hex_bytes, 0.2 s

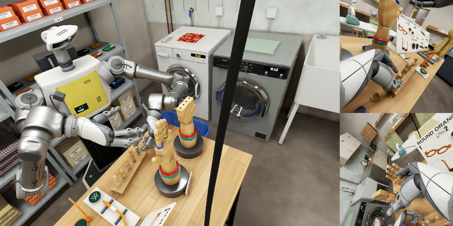R -179 404 461, 64 28 71, 64 32 -70, 104, tips 9 -10 133, 25 112 135, 7 113 135, -11 113 131. L -218 658 564, -69 54 -48, -56 2 83, 12, tips 15 -30 134, 16 -71 135, 7 -47 80, -11 -43 71. Base. Camera 728, -8 65 76, 99 12 0

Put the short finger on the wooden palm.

7FE8027FC8008008000008008008008008008008008008008008008007E180A853800800800F3980D7DA800800826800800800800800800800800800800
